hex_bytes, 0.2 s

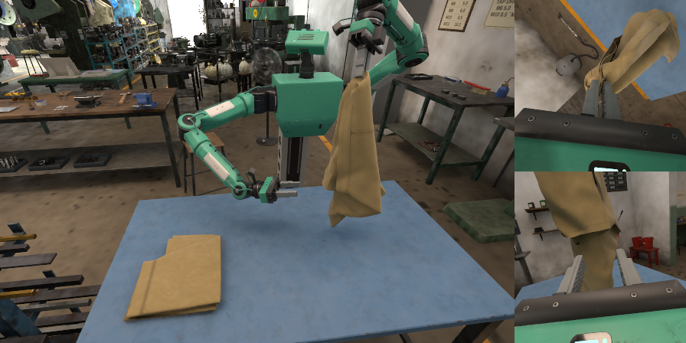R 129 540 730, 93 -23 -30, -31 -1 -95, 47. L 282 152 731, -17 85 -51, 73 45 51, 6. Base. Camera 1564, -1 54 84, 100 1 0

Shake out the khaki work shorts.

7D280B8A77AD9077ED9297DC7CE789800800800F2C800800800
